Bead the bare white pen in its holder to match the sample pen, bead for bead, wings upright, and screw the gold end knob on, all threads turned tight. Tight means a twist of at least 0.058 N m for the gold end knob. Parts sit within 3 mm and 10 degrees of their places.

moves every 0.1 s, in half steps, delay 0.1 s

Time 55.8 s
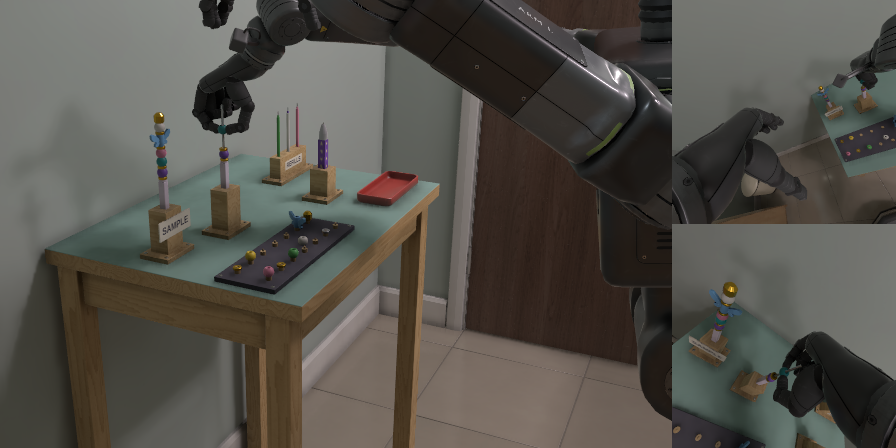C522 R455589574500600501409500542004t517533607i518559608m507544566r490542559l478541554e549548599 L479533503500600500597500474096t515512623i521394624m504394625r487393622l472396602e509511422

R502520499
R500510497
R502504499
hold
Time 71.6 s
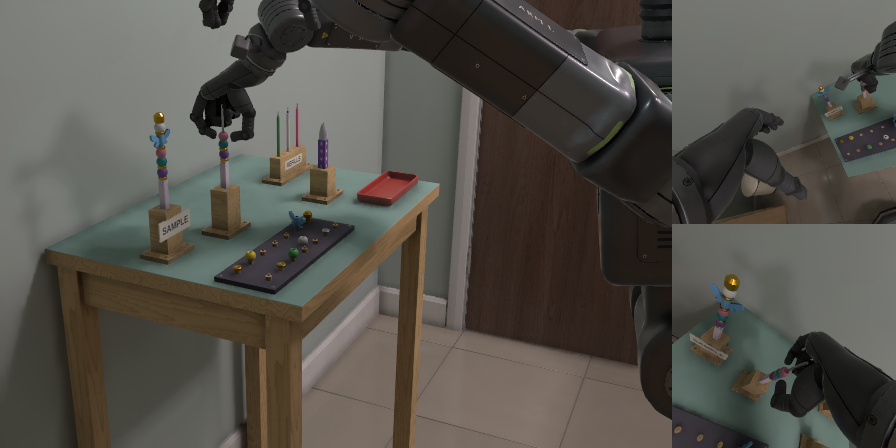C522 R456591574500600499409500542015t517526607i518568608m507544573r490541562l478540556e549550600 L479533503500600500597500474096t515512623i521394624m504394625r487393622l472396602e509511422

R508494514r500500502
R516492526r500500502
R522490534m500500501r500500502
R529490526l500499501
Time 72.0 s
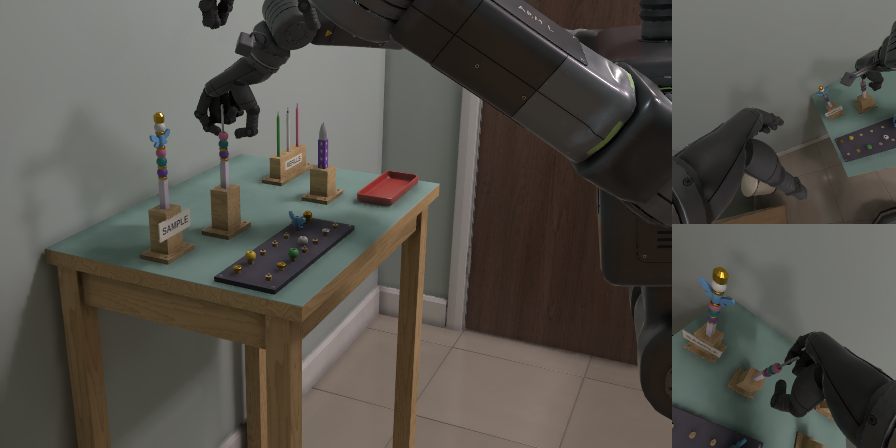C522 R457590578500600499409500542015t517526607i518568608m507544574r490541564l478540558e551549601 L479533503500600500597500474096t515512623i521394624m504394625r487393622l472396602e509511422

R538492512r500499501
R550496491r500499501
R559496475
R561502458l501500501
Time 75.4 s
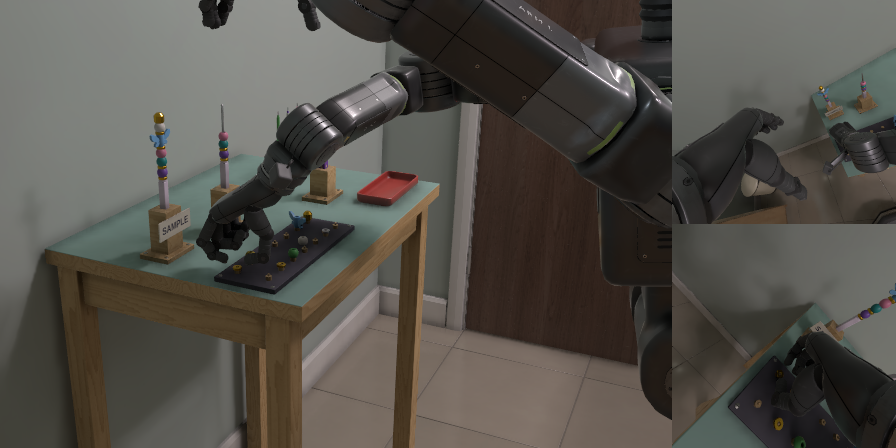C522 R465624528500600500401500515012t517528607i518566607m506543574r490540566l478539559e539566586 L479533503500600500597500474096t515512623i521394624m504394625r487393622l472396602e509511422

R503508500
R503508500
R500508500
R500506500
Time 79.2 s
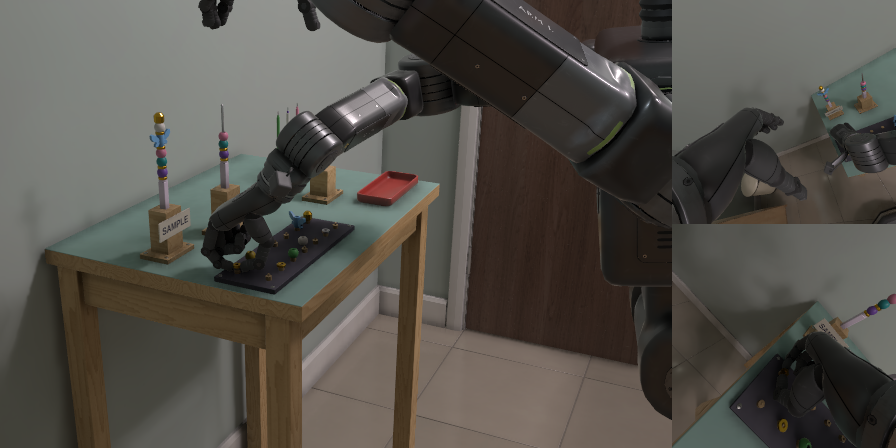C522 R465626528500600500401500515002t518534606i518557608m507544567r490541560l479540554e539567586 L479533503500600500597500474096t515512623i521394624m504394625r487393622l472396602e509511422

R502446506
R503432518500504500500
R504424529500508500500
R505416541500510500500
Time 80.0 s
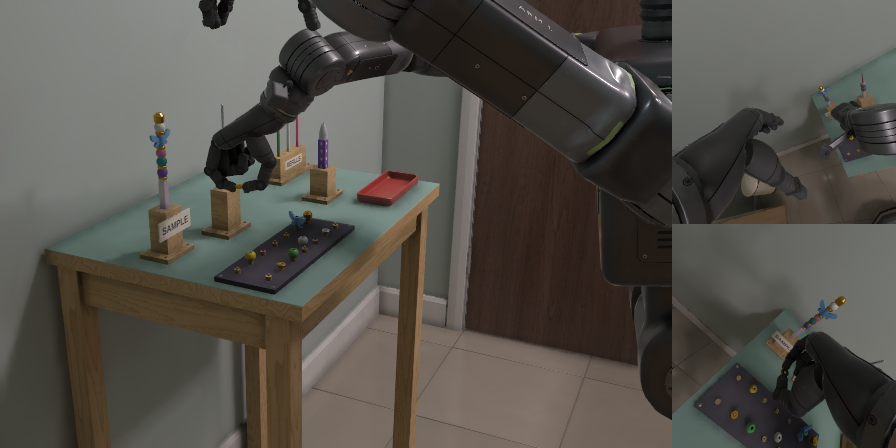C522 R466598539500600500403500524002t518534606i518557608m507544567r490541560l479540554e543552593 L479533503500600500597500474096t515512623i521394624m504394625r487393622l472396602e509511422

R504408556500514500500
R499414560502514499500
R492422565502512499500
R480436576500512500500
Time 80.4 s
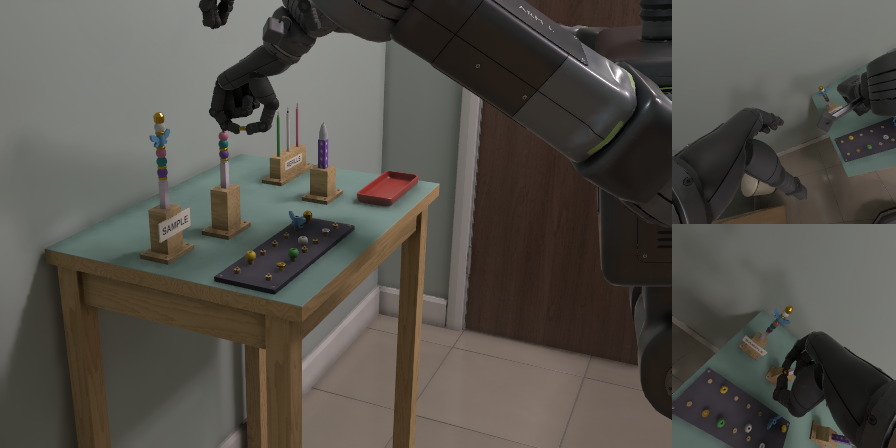C522 R466579551500600500406500533002t518534606i518557608m507544567r490541560l479540554e547544597 L479533503500600500597500474096t515512623i521394624m504394625r487393622l472396602e509511422

R472456577500512500500
R465478572500508500500t499502499i501496498r500501499l500500499
R467492561500506500500
R474504546
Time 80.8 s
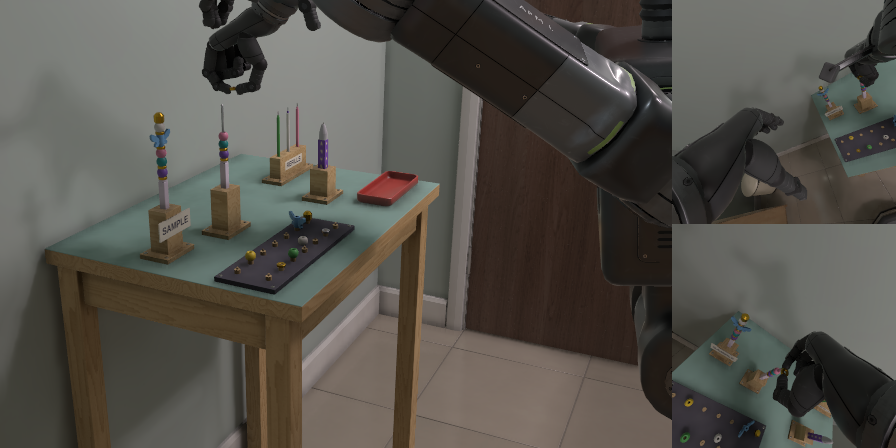C522 R460570567500600499409500541002t518534606i518557608m507544567r490541560l478540554e549540597 L479533503500600500597500474096t515512623i521394624m504394625r487393622l472396602e509511422

R482510530
R490512514
R498506504
R502502499
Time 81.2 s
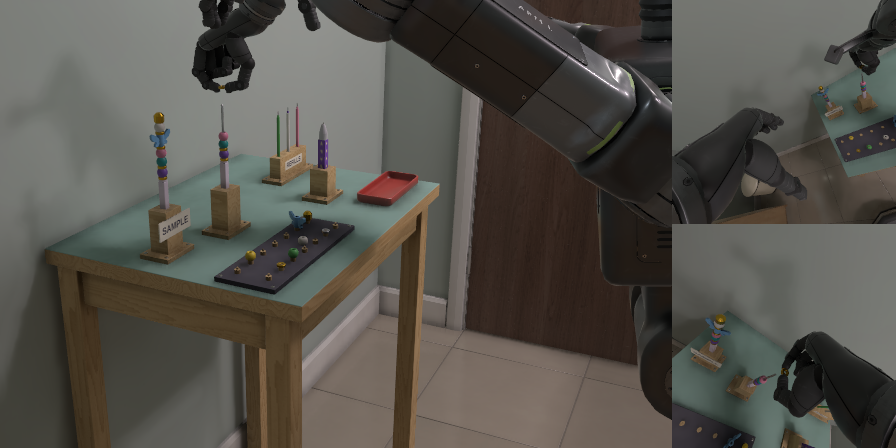C522 R456572575500600499409501542002t517534606i519557608m507544567r490542559l478540553e548541597 L479533503500600500597500474096t515512623i521394624m504394625r487393622l472396602e509511422

hold
hold
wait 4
R503500498
R502504496
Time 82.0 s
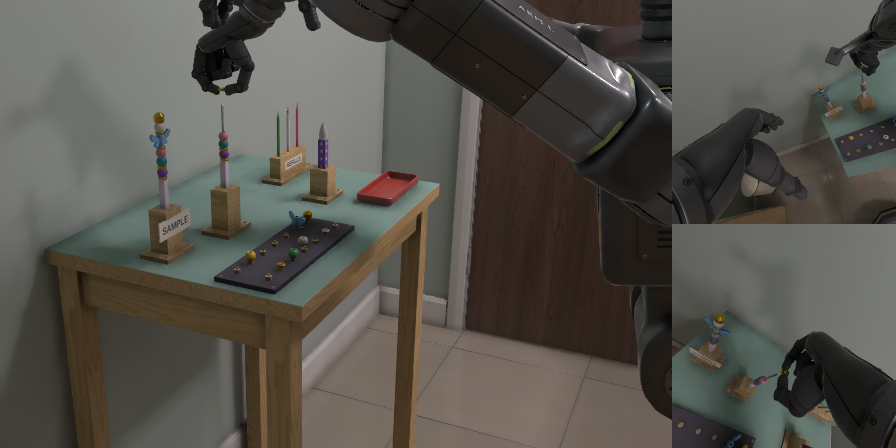C522 R455572575500600500409500542002t517534606i519557608m507544567r490542559l478540553e548542597 L479533503500600500597500474096t515512623i521394624m504394625r487393622l472396602e509511422

R500508497
R500508497
R500508497
R502510499
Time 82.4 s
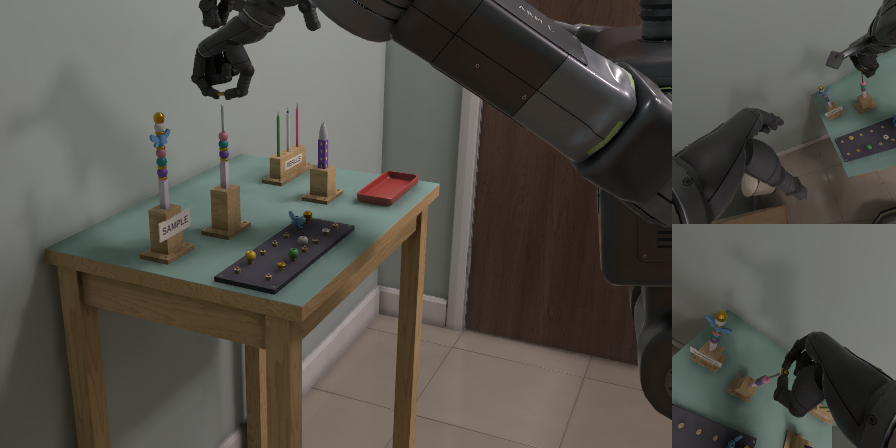C522 R455574574500600500409500542002t517534606i519557608m507544567r490542559l478540553e548542597 L479533503500600500597500474096t515512623i521394624m504394625r487393622l472396602e509511422

R502510499
R503508498
R503506498
R502504499
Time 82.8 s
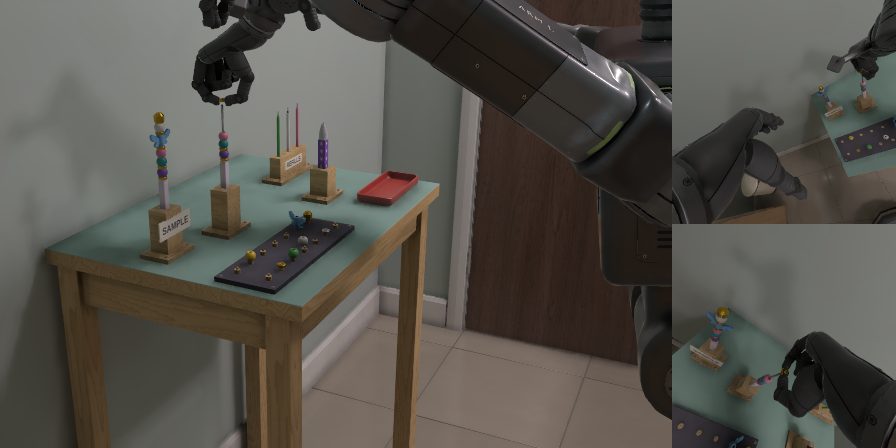C522 R455577574500600500409500542002t517534606i519557608m507544567r490542559l478540553e548543598 L479533503500600500597500474096t515512623i521394624m504394625r487393622l472396602e509511422

R502502499
R502502499
R502502499
R502502499
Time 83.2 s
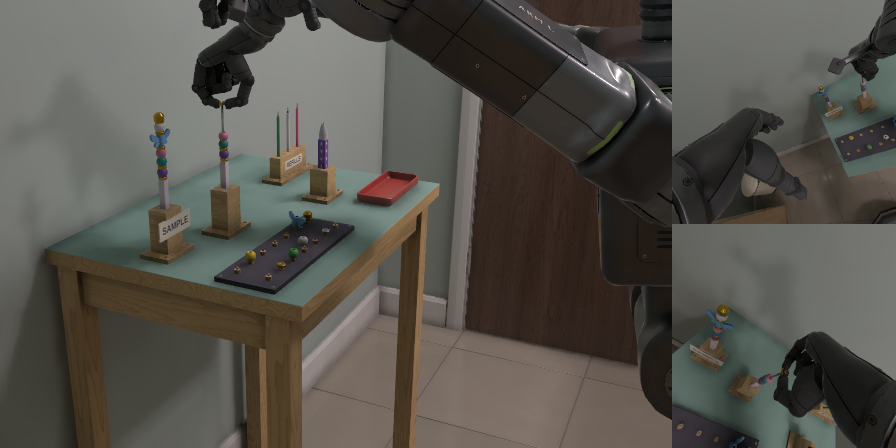C522 R455578574500600500409500542002t517534606i519557608m507544567r490542559l478540553e548544598 L479533503500600500597500474096t515512623i521394624m504394625r487393622l472396602e509511422

R503502498
R503502498
R502500499
hold
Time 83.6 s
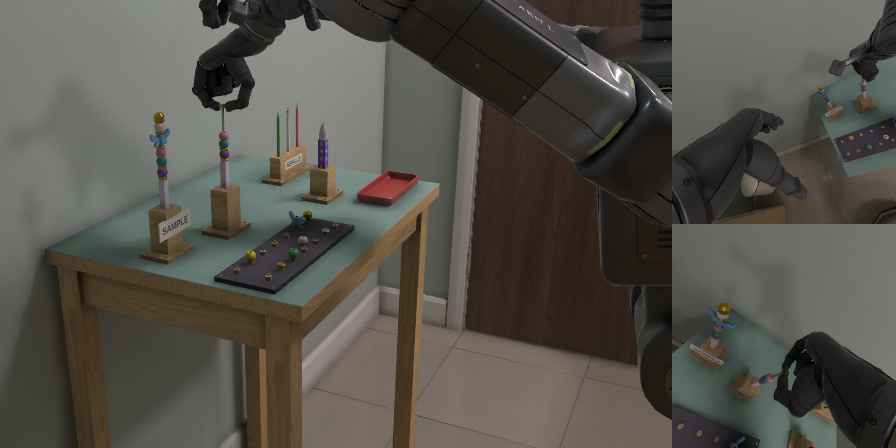C522 R455579574500600500409500542002t517534606i519557608m507544567r490542559l478540553e549545598 L479533503500600500597500474096t515512623i521394624m504394625r487393622l472396602e509511422

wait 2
R502508499
R502520499
R502530499
R502534499
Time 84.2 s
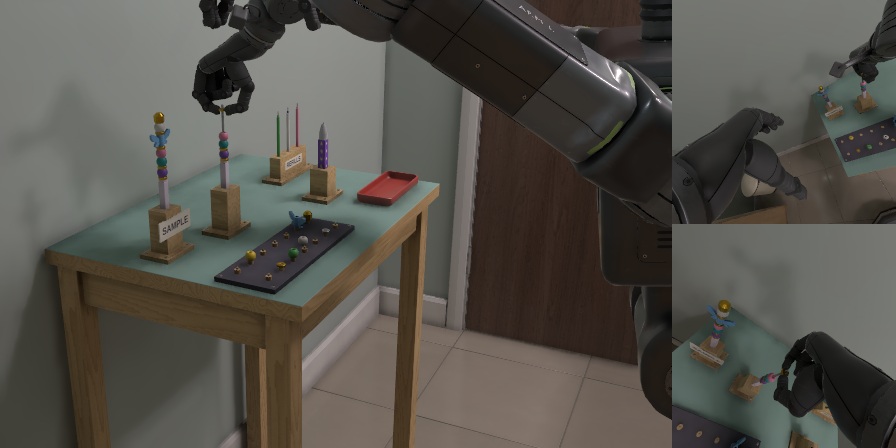C522 R455581574500600500409500542002t517534606i519557608m507544567r490542559l478540553e549546598 L479533503500600500597500474096t515512623i521394624m504394625r487393622l472396602e509511422

R503528498
R503516498
R500504497
Rt501501500
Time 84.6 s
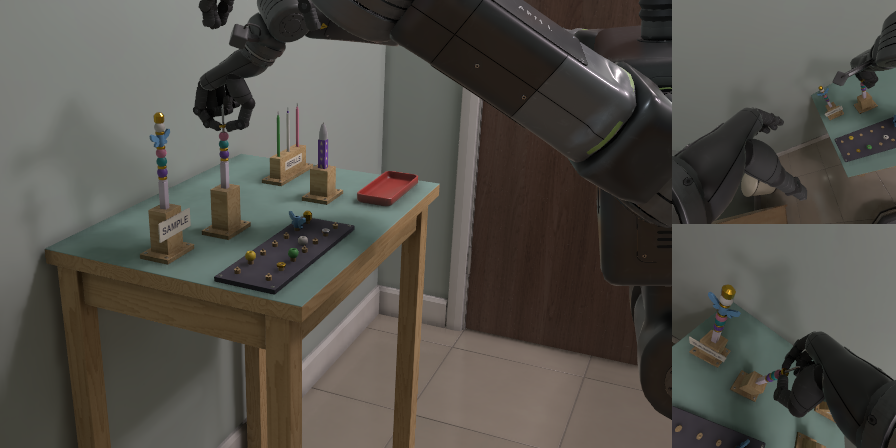C522 R455587574500600500409500542002t517534606i519557608m507544567r490542559l478540553e549548599 L479533503500600500597500474096t515512623i521394624m504394625r487393622l472396602e509511422

hold
hold
Rt500501499i500498499
Ri500501500
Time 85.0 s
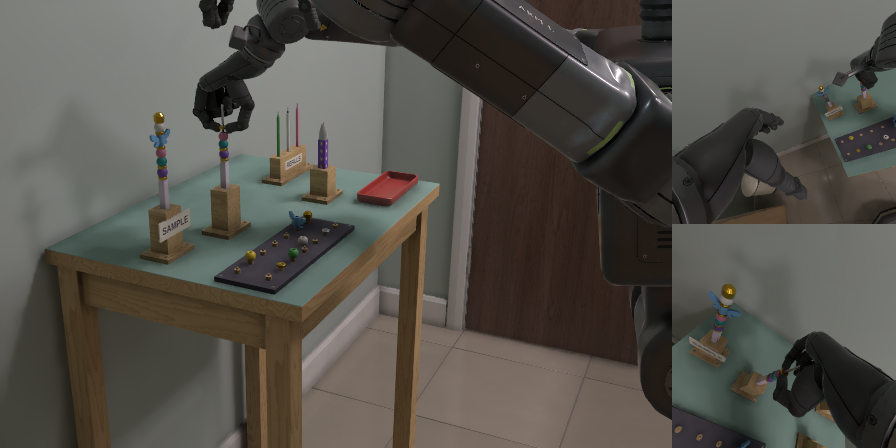C522 R455587574500600500409500542002t518533607i519557608m507544567r490542559l478540553e549549599 L479533503500600500597500474096t515512623i521394624m504394625r487393622l472396602e509511422

Rt499499499
Rt499498500i500502500
Rt500497501i500502500
Rt500497501i500503500
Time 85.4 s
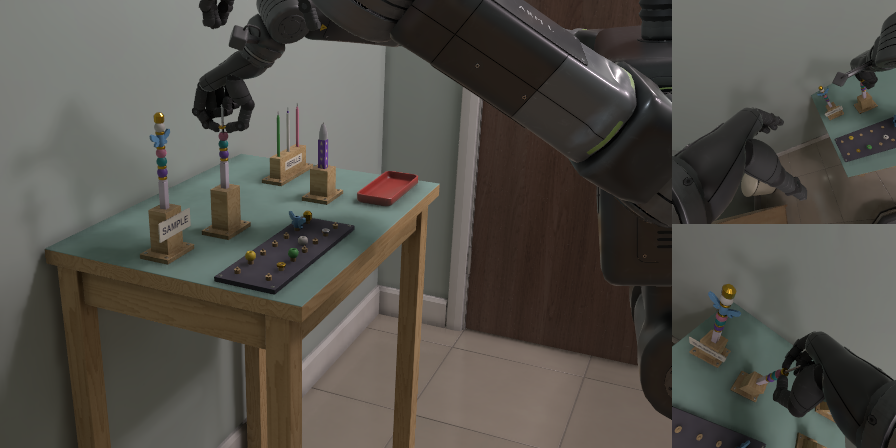C522 R455587574500600500409500542004t517532606i519559608m507544567r490542559l478540553e549548599 L479533503500600500597500474096t515512623i521394624m504394625r487393622l472396602e509511422

Rt500493501i499508500m500500503r500500502l500500502
Rt500495500m500500505r500499505l501498503
Rt500497499m500500506l501498503
Rt500500499r500499505l501499503
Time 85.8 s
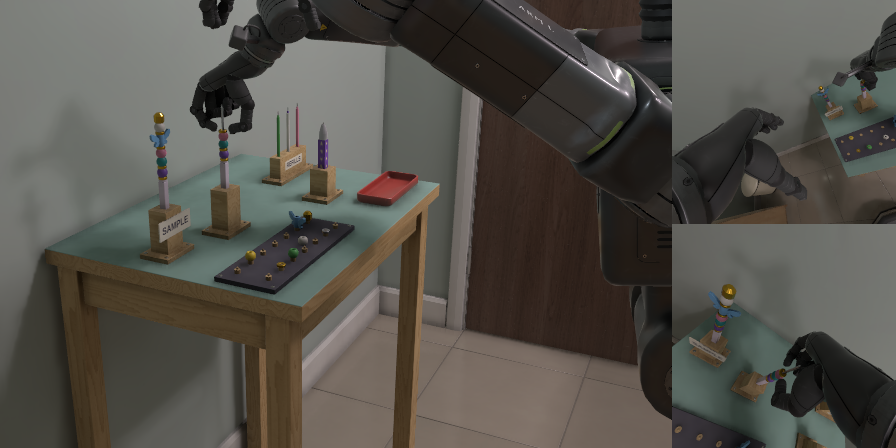C522 R455587574500600500409500542013t517526607i518566608m507543569r490541561l478540555e549548599 L479533503500600500597500474096t515512623i521394624m504394625r487393622l472396602e509511422

Rm500500503r500500502
Rr500500502l500500502
R505496504
R510494515l500500502
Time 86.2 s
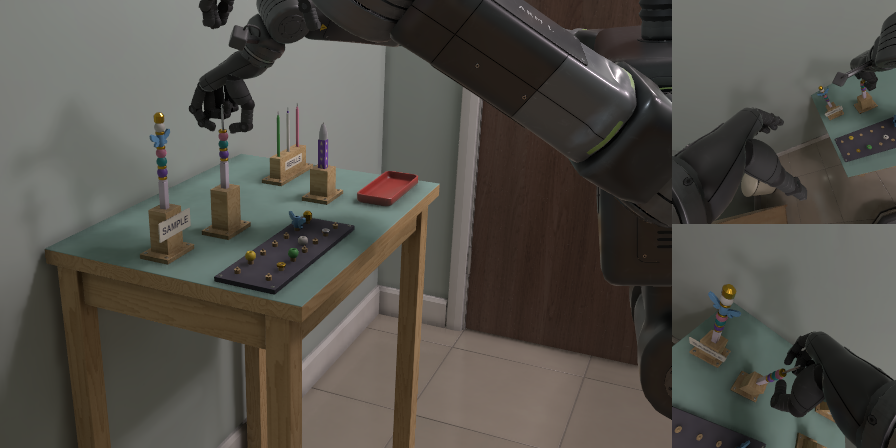C522 R455587574500600500409500542014t517526606i518567608m507543574r490541565l479539558e549548599 L479533503500600500597500474096t515512623i521394624m504394625r487393622l472396602e509511422

R516492526
R522490534
R529490526
R538494512
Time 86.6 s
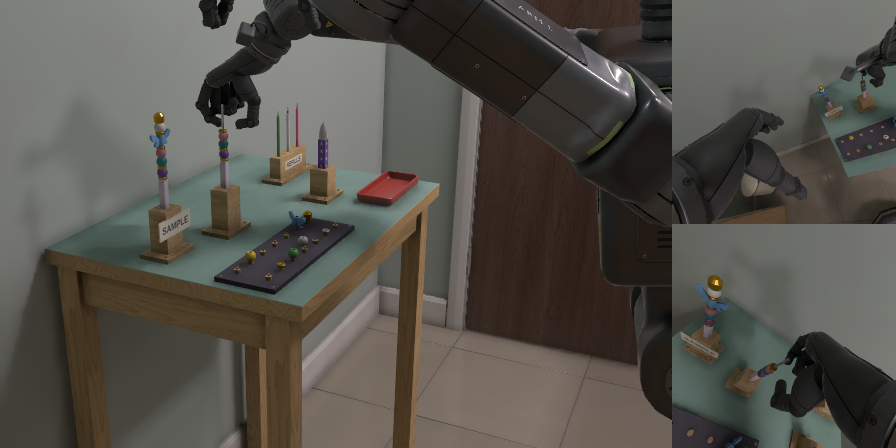C522 R458586579500600500409500542014t517526606i518567608m507543574r490540566l479539560e552548602 L479533503500600500597500474096t515512623i521394624m504394625r487393622l472396602e509511422

R547496493
R556498479
R559498472
R558498471
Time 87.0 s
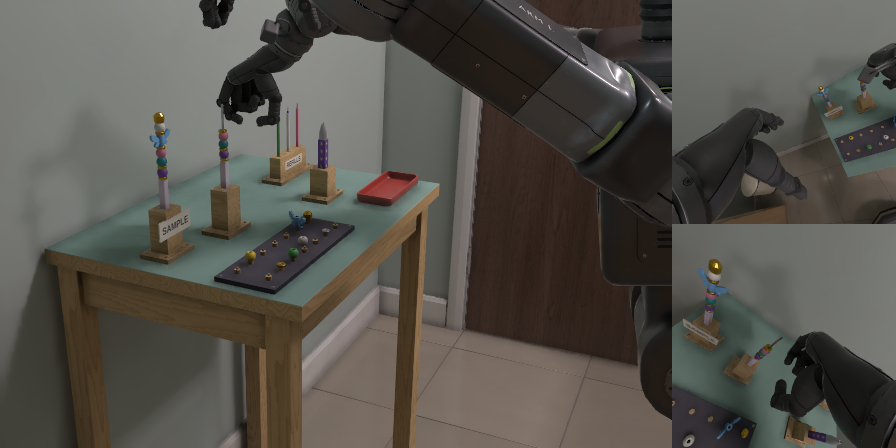C522 R467586579500600500409500542014t517526606i518567608m507543574r490540566l479539560e559548607 L479533503500600500597500474096t515512623i521394624m504394625r487393622l472396602e509511422

R551498475
R538498480
R523498488
hold
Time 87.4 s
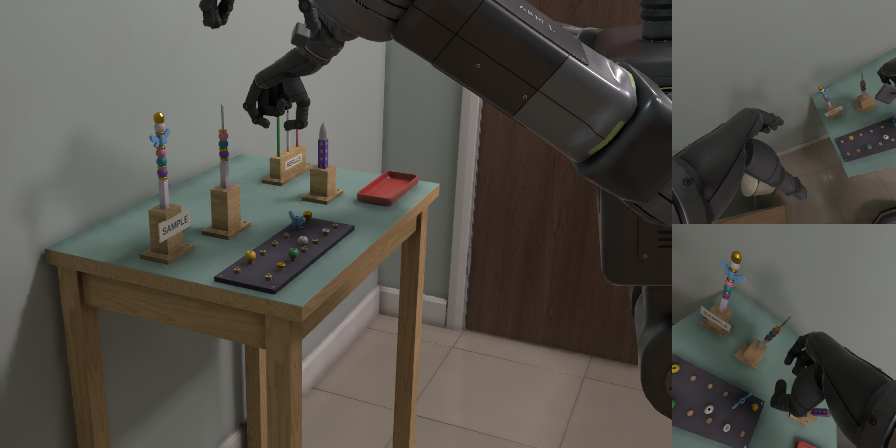C522 R477586575500600500409500542014t517526606i518567608m507543574r490540566l479539560e564549611 L479533503500600500597500474096t515512623i521394624m504394625r487393622l472396602e509511422

hold
hold
Rt500500501i499502502m500500501
Rt500494509i499509511m499501512
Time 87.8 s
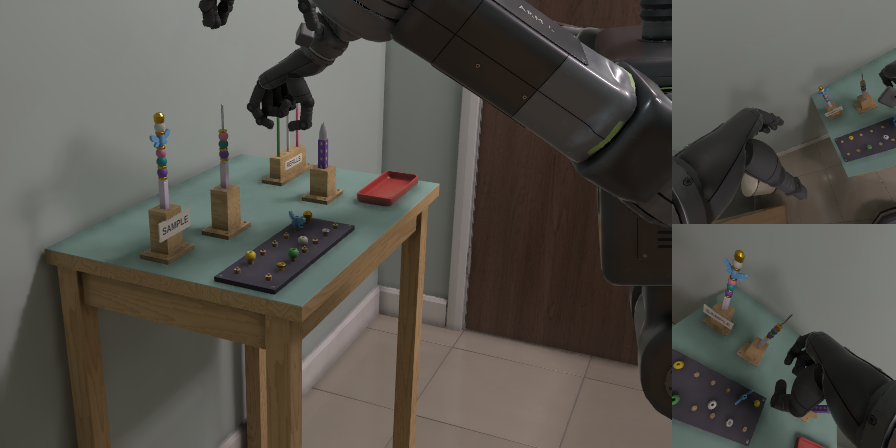C522 R479586574500600500409500542014t517526606i518567608m507543574r490540566l479539560e564549611 L479533503500600500597500474096t515512623i521394624m504394625r487393622l472396602e509511422

Rt500481517i501523517m498513534
Rt500470516i505532513m499544547
Rt498470508i504526505m500558538
Rt499479500i505512500m502549517
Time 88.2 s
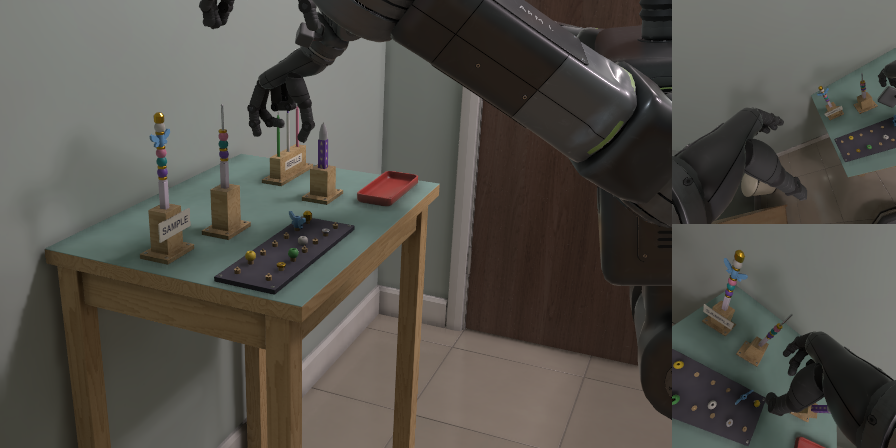C522 R479586574500600500409500542064t517503624i519596625m505567617r490540566l479539560e564549611 L479533503500600500597500474096t515512623i521394624m504394625r487393622l472396602e509511422

Rt498490498i503506499m501526502
Rm501510499
hold
hold
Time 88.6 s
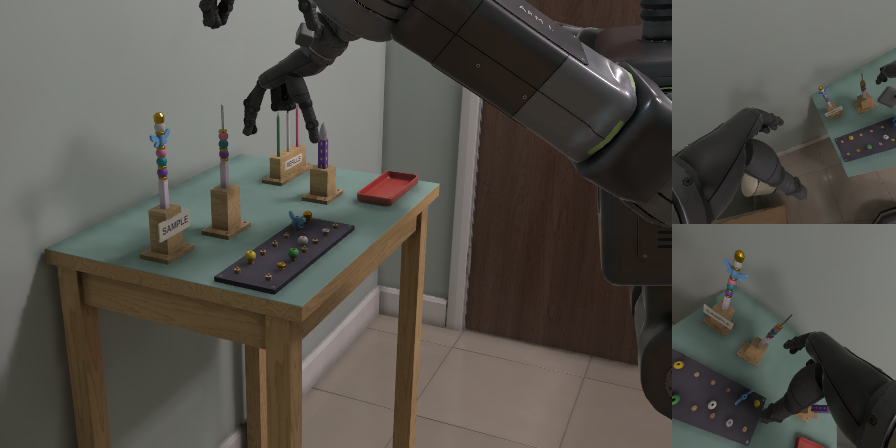C522 R479586574500600500409500542096t515488623i523606624m506606625r490540566l479539560e564549611 L479533503500600500597500474096t515512623i521394624m504394625r487393622l472396602e509511422

hold
R503504498500494500500t500511501i500495501m500494500
R507510495500490500500t500517501i500489501m500488500
R508520494500484500500t500517501i500488501m500488500
R509528491501478502500t500514500i501488500m500488500
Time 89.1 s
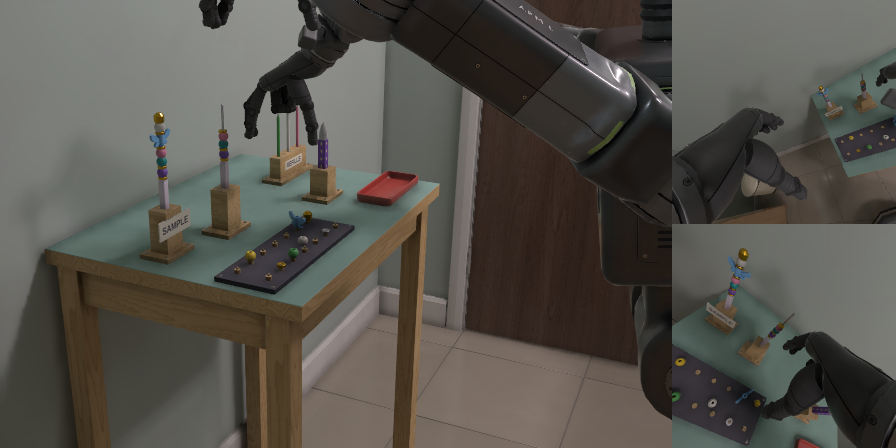C522 R479587574500600499408500539088t515497624i523600625m506601625r490540566l479539560e565549612 L479533503500600500597500474096t515512623i521394624m504394625r487393622l472396602e509511422

R511538492501472502500t500514500i501488500m500488500
R513546491500466500500t500513500i500489500m500488500
R515550490500462500500t500512500i500488500m500488500
R515554490500462500500t500509500i500488500m500488500
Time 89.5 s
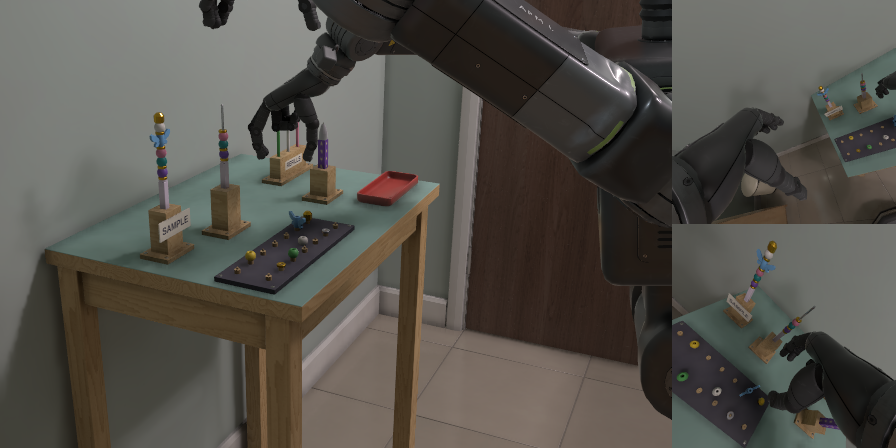C522 R481595572500600500402500520055t515515624i524585625m506585625r490540566l479539560e569553614 L479533503500600500597500474096t515512623i521394624m504394625r487393622l472396602e509511422

R515554490500462500500t500501500i500488500m500488500
R513552491500462500500t500501500i500495500m500495500
R510546493500466500500t500501500i500496500m500496500
R508540494498472501500m500498500
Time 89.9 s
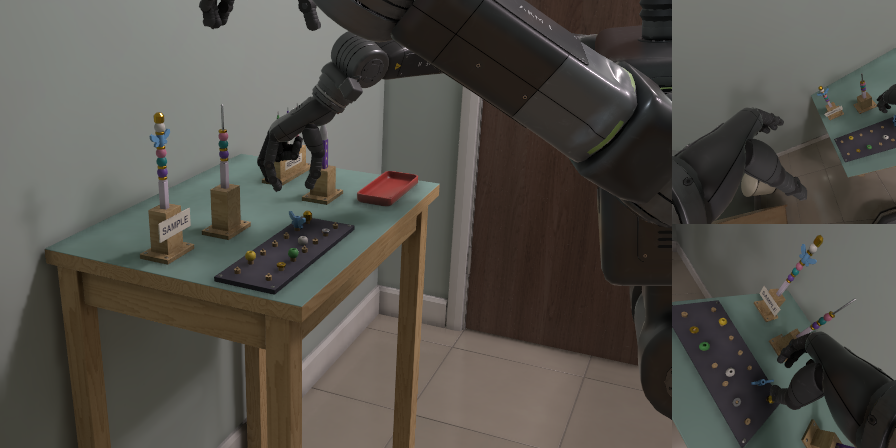C522 R484607571500600500400500491036t515521624i524572626m506572625r490540566l479539560e574558616 L479533503500600500597500474096t515512623i521394624m504394625r487393622l472396602e509511422

R507532495498482501500t500499500m500499500
R505524497500492500500t500504499i500496499m500497499r500500498l500501498
R503512498t500501500i500499500m500499500r500499500l500501500
R500506497t500505500i500498500m500498500r500500499l500500499
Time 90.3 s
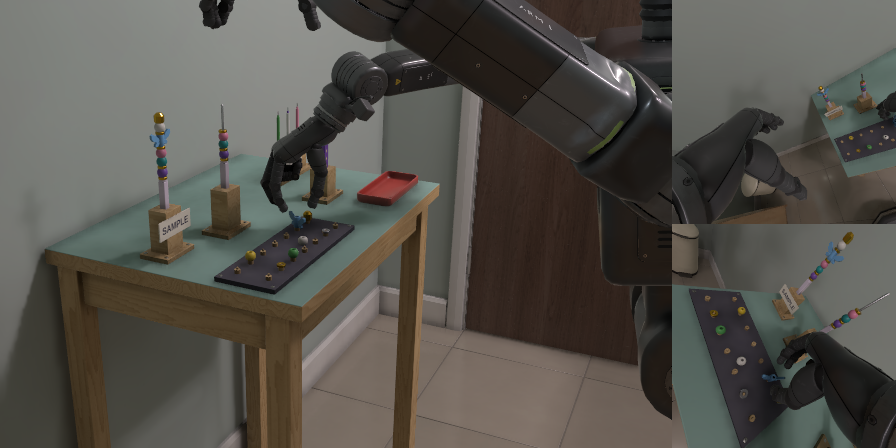C522 R485615570500600500403500477033t515522624i524569625m506570625r490541566l479539559e576561616 L479533503500600500597500474096t515512623i521394624m504394625r487393622l472396602e509511422

Rt500504500m500498500r500500497l500500498
Rt500500501i500501500m500501500r500500501l500500501
hold
Rr500500502l500500502
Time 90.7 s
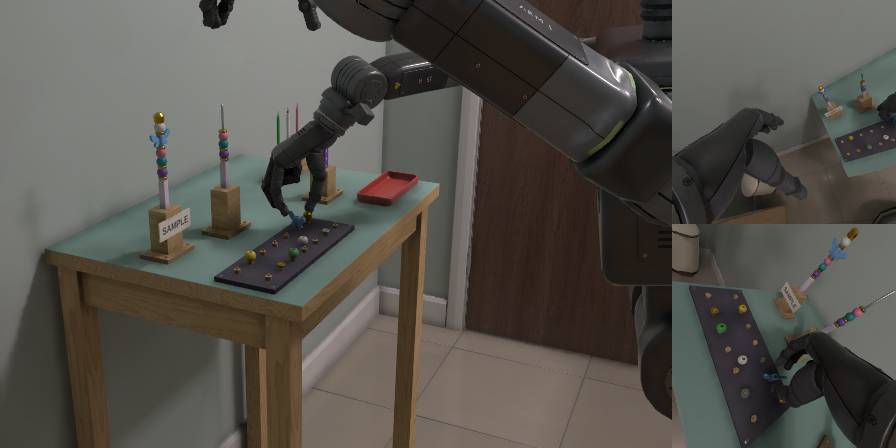C522 R485616570500600500403500477026t515527624i524568625m506568625r490540563l478539558e575562616 L479533503500600500597500474096t515512623i521394624m504394625r487393622l472396602e509511422

Rt500499500r500500501
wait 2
R503504498
R503510498
R503514498
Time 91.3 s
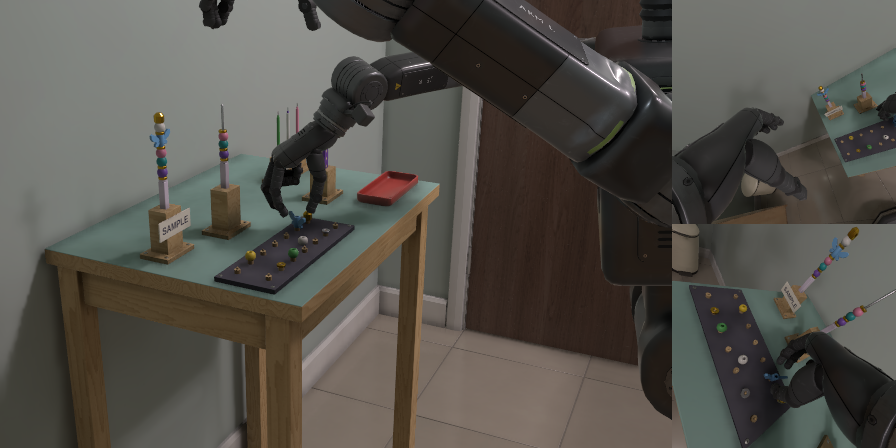C522 R485617570500600500403500477031t515524625i524569625m506570625r490540566l478539560e576562616 L479533503500600500597500474096t515512623i521394624m504394625r487393622l472396602e509511422

R502514499
R502514499
R500514497
R500510497
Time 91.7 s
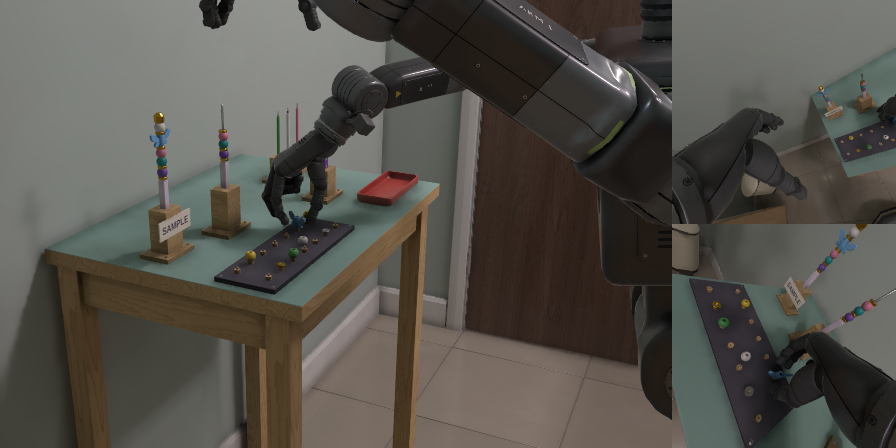C522 R485620570500600500403500477031t515524625i524569625m506570625r490540566l478539560e576563616 L479533503500600500597500474096t515512623i521394624m504394625r487393622l472396602e509511422

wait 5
R502498499
hold
hold
hold
Rt500506500i500495500m500495500
hold
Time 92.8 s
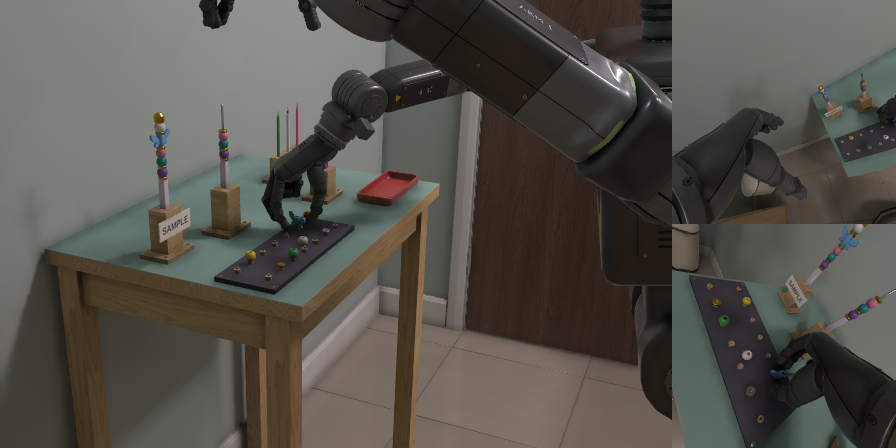C522 R485622570500600500403500477031t515524625i524569625m506570625r490540566l478539560e576564616 L479533503500600500597500474096t515512623i521394624m504394625r487393622l472396602e509511422

Rt500506500i500495500
Rt500505500i500495500m500495500
Rt500504500i500495500
Rt500505500i500495500m500495500
